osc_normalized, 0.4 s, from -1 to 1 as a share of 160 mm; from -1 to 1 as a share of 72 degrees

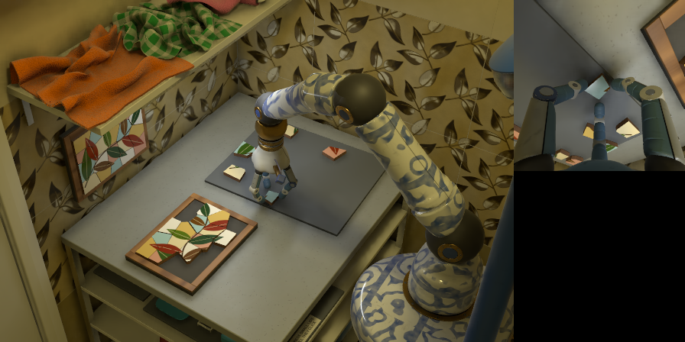R 531 -75 31, 0 0 -100, 96 29 0, 42, tips 0 -29 147, 25 14 146, -25 15 146. Base. Camera -162 1028 1206, 42 -63 -65, -84 -55 -1

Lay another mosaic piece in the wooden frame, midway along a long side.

[-0.001, -0.001, -0.038, 0.000, 0.000, 0.000, 0.57, 0.000, 0.046, 0.000, -0.035, -0.017, 0.000, 0.037, -0.014, -0.001, 0.000, 0.000, 0.000]
